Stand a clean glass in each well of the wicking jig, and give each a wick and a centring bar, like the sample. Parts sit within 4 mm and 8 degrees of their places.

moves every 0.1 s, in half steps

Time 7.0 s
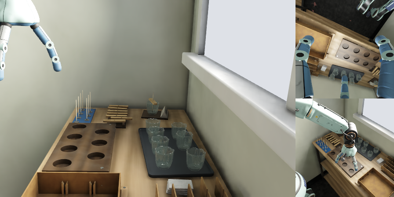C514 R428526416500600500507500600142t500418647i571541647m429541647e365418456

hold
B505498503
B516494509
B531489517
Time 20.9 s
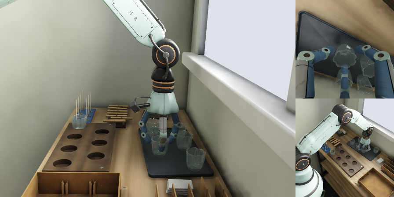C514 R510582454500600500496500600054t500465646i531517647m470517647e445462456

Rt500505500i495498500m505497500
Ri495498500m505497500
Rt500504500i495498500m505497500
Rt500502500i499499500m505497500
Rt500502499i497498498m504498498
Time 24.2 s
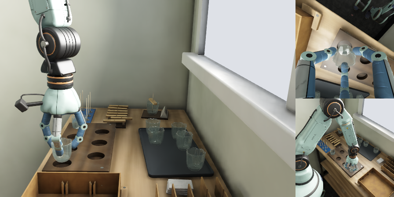C514 R448577428500600500496500600041t500470646i525514646m476513646e419433441

R499530498
R500518500
R498508501
hold
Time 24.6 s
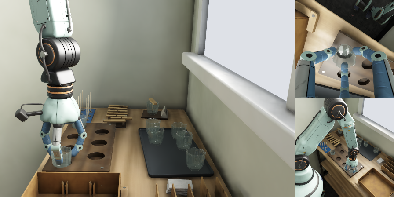C514 R447581428500600500496500600041t500470646i525514646m476513646e422436440

hold
Rt500508498i490493497m509495497
Rt500503499i497498499m503498499
Rt500499500i501501500m499501500
Rt500497500i503501500m497502500
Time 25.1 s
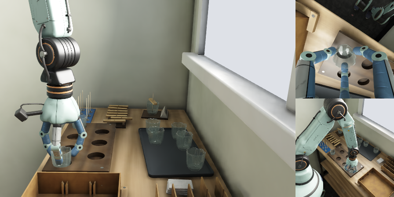C514 R447581428500600500496500600044t500469646i527515646m475514646e422436440

Rt500495500i504502500m496502500
Rt500494500i505503500m493504500
Rt500497500m495503500
hold
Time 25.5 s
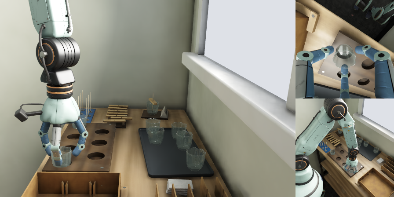C514 R447581428500600500496500600056t500464646i532518646m469518646e422436440

hold
hold
R504476503t500498500i502501500m498501500
R510450506
R525434519i501501500
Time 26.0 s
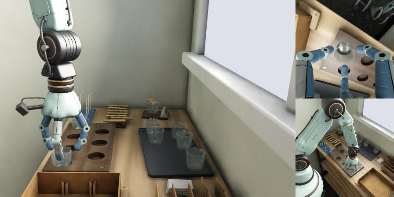C514 R448576428500600500496500600059t500463646i533519646m468518646e418433442

R543434533m499501500
R560454546
R574480555
R581498561
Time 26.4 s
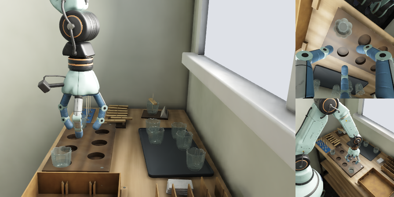C514 R460566437500600500496500600060t500462646i533519646m467519646e416430449

R581508561
R581510561
R578512560
R578512560
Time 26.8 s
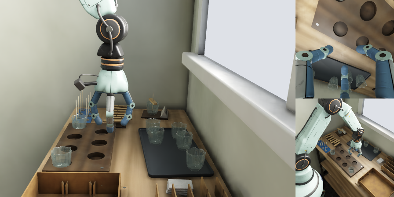C514 R478568450499600500496500600060t500462646i533519646m467519646e425436454

R581512561
R581510561
R578510560
R575510557
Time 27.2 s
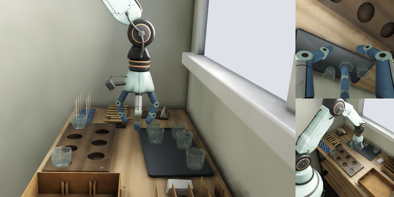C514 R495570463499600500496500600060t500462646i533519646m467519646e434446461

R570510552
R553508541
R536506527
R519502515
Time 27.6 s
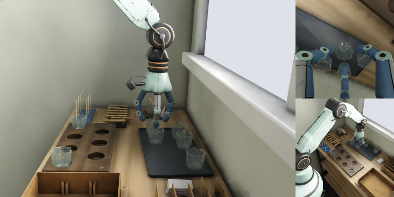C514 R507572473499600500496500600060t500462646i533519646m467519646e440455465

hold
hold
hold
R501522497
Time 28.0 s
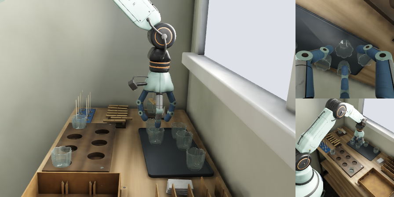C514 R508572473500600500496500600060t500462646i533519646m467519646e440455465

R501544497
R502548499
R502540499
R500524500
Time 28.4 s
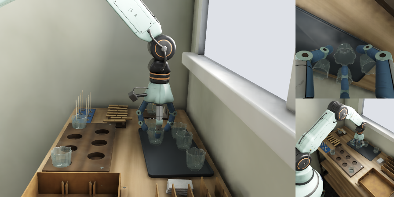C514 R508581473500600500496500600060t500462646i533519646m467519646e444461465

hold
hold
hold
Rt500504500i496498500m504498500
hold
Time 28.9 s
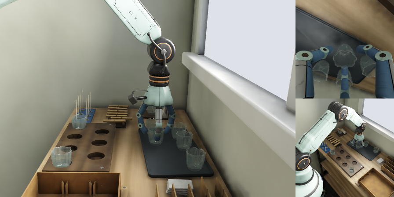C514 R508582473500600500496500600059t500463646i533519646m467519646e444461466

Rt500504500i496498500m504498500
Rt500504500i496497500m504498500
Rt500504500i496497500m504498500
Rt500504500m504498500
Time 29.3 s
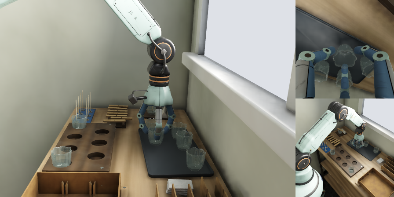C514 R508582473500600500496500600048t500468646i528516646m472516646e444461466

Rt500504500i496498500m504498500
Rt500504500i499500500m504498500
Rt500502499i496498499m503498499
Rt500506498i491495497m508495497
Rt500510496i486491494m513492494
Ri486492494
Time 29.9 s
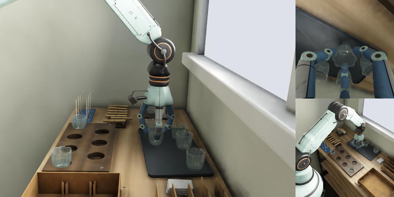C514 R508582473500600500496500600042t500471646i525514646m475515646e444461466

R500488500m513493495
R500464500i487493495
R495438498
R487418495
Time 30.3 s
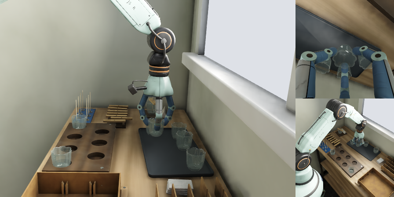C514 R508573473500600500496500600042t500471646i525514646m475514646e441457465

R464424486
R437448475
R418478469
R413498467
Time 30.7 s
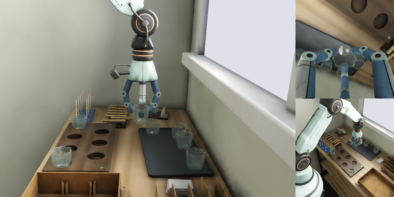C514 R494563467501600500496500600042t500471646i525514646m475514646e431443462

R410510466
R409512464
R407510465
R409510464
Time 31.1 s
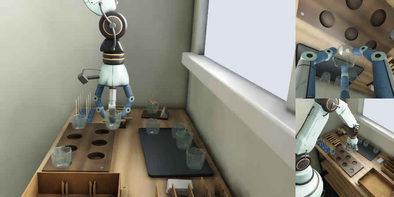C514 R476566461501600500496500600042t500471646i525514646m475514646e422434459

R410510466
R409512464
R413514467
R418518469
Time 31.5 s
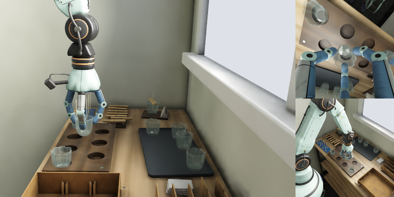C514 R454569453501600500496500600042t500471646i525514646m475514646e415429456

R435522476
R459528484
R480524492
hold
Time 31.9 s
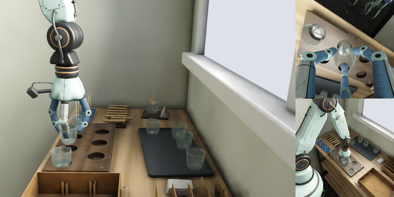C514 R446574450500600500496500600042t500471646i525514646m475514646e416429454

hold
hold
R500514500
R500528500
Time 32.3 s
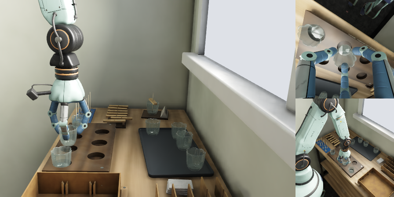C514 R446576450500600500496500600042t500471646i525514646m475514646e417430453

R502530499
R502524499
R500520500
R498516501
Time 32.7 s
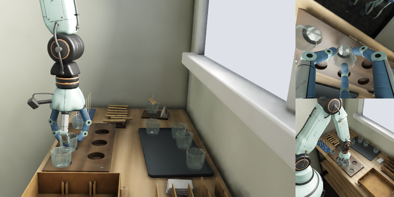C514 R446581450500600500496500600042t500471646i525514646m475514646e422434453

hold
R500502500
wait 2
Rt500505499i493497498m507497498
Rt500500499i499500500m501500500
Rt500498500i502501500m498501500
Rt500496500i503502500m496502500
Rt500494501i505503500m495503500
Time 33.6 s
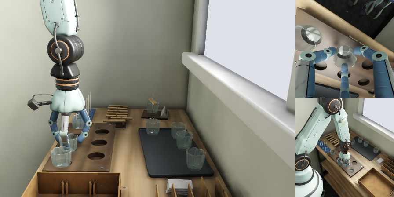C514 R446582450500600500496500600046t500469646i527515646m473516646e423435453

hold
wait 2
Rt500499500
hold
hold
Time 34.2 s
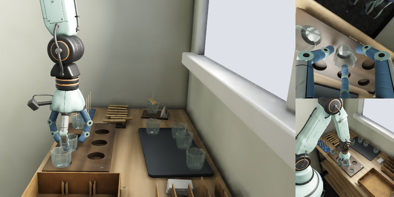C514 R446582450500600500496500600056t500464647i531518646m469518646e423435453

R504472503t500498500i502502500m498501500
R511442508
R531430523i502501500
R554436538
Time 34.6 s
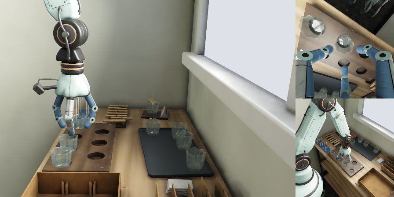C514 R450572452500600500496500600060t500462647i533519646m467519646e415429455

R575460552
R585488561
R589504563
R589510563
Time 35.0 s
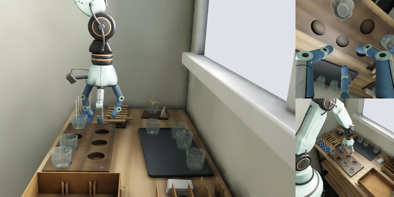C514 R470567466499600500496500600060t500462647i533519646m467519646e419432461

R590512565
R590514565
R589512563
R589512563
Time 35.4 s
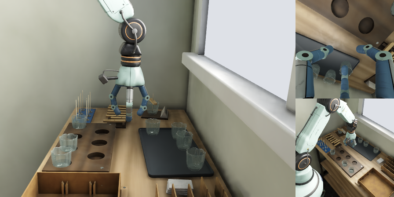C514 R487569478499600500496500600060t500462647i533519646m467519646e430442467

R586512562
R579512557
R562508545
R544506532
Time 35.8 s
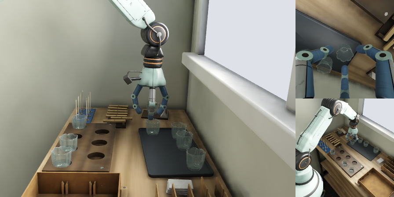C514 R505572491499600500496500600060t500462647i533519646m467519646e438454474

R523502515
hold
R500500500
hold
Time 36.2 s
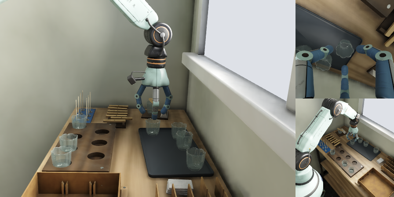C514 R506572492500600500496500600060t500462647i533519646m467519646e440457475

R500504500
R500520500
R500540500
R500546500
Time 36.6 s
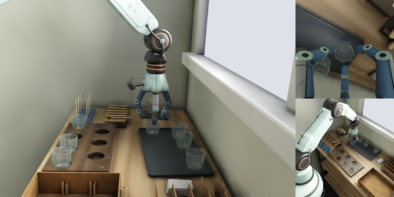C514 R506578492500600500496500600060t500462647i533519646m467519646e441459475

R500540500
R500524500
hold
R500500500
hold
Rt500505500i496498500m504498500
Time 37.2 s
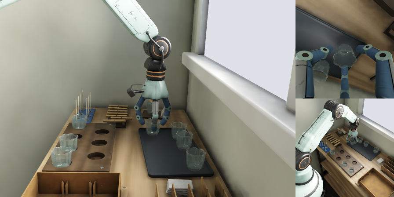C514 R506582492500600500496500600060t500462647i533519646m467519646e443462475

hold
Rt500505500i496498500
Rt500505500i496498500m504498500
Rt500505500i496498500m503498500
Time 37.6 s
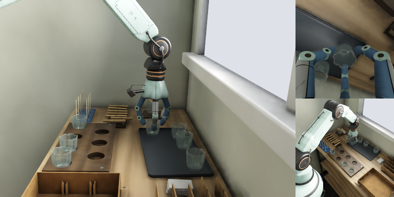C514 R506582492500600500496500600051t500467647i530517646m471517646e443462475

Rt500505500i496498500m503498500
Rt500505500i496498500m503498500
Rt500501500i500499500m499500500
Rt500504498i495497498m505497498
Rt500508497i490494496m511494496
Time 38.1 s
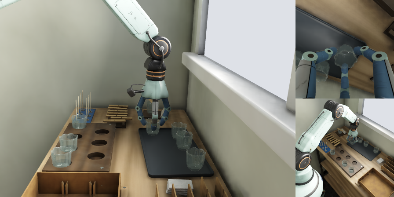C514 R506582492500600500496500600045t500471647i527516647m473516646e443462475

R500496500t500511496i486492495m514492495
R500472500i487492495
R497446499
R487422495
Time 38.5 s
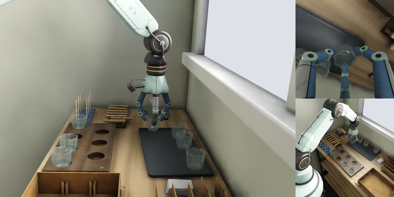C514 R506576492500600500496500600042t500472646i526515646m474515646e441459475

R468418489
R438444479
R413480469
R401504466
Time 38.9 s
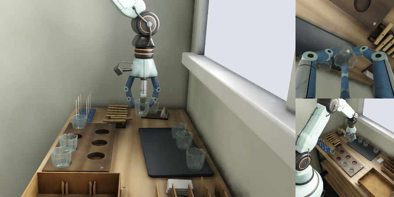C514 R494565488501600500496500600042t500472646i526515646m474515646e431444472

R401516466
R401520466
R401520466
R401518466
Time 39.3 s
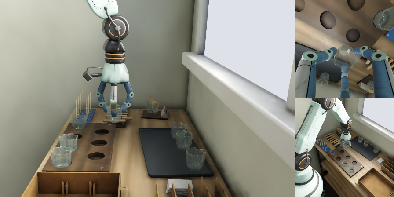C514 R472569481501600500496500600042t500472646i526514646m474515646e422435468

R401518466
R406518468
R414518471
R432514475
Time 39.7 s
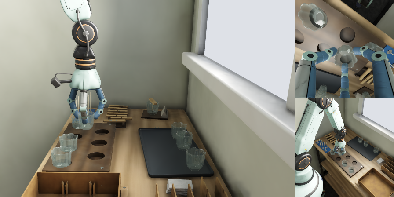C514 R452573474500600500496500600042t500472646i526514646m474515646e417431466

R454508483
R476504492i487494495m512492495
R493502499
hold
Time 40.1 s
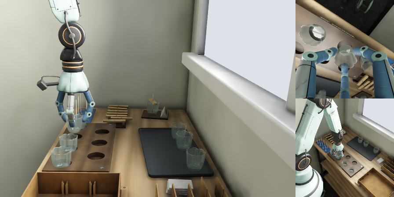C514 R446574472500600500496500600042t500472646i525515646m474515646e416430465

R500500500
R500502500
R501514497
R501524497
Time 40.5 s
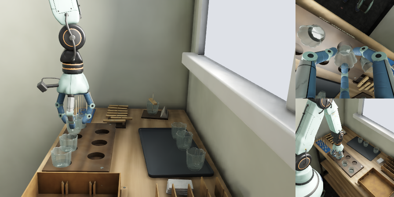C514 R445576471500600500496500600042t500472646i525515646m474515646e417430465

R502528499
R500524500
R500520500
R500516500
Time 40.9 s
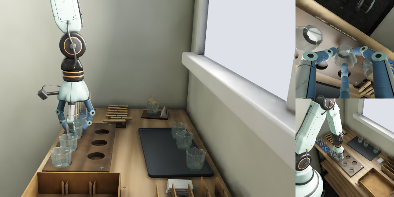C514 R446581471500600500496500600042t500472646i525515646m474515646e422434466

R500508500
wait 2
Rt500508497i491495497m509494497
Rt500503499i497498499m503498499
Rt500499500i501500500m499500500
Rt500497500i503502500m497501500
Rt500495500i504502500m496502500
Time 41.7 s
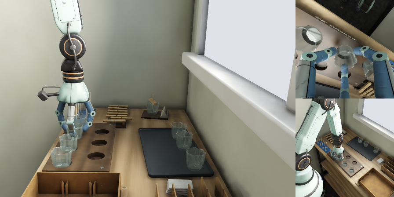C514 R446581471500600500496500600047t500470646i527516646m472516646e422435466

Rt500492500i506503500m495503500
Rt500494500i504502500m497502500
Ri502501501m499501501
hold
hold
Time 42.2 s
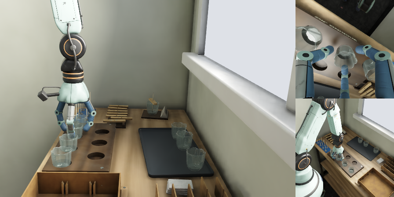C514 R446581471500600500496500600057t500463646i532518647m468518647e422435466

R503474501t500498500i502501500m498501500
R512446501m498501500
R534432506499506498500
R559434511500510496500
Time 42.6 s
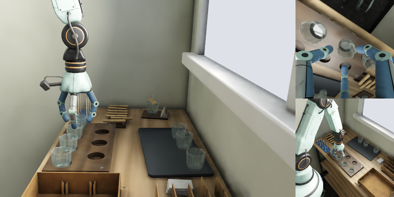C514 R449572472501600500497500600060t500462646i533519647m467519647e415429465

R581458516501512493500
R597484517501516493500
R604502516501516493500
R605508518501516493500
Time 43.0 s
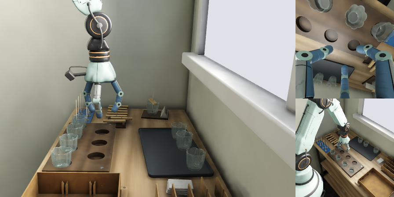C514 R469567475505600500508499600061t500461646i533519647m467519647e418432466

R602510517503516492500
R600512518503516492500
R602512517502516490500
R605512518502516490500
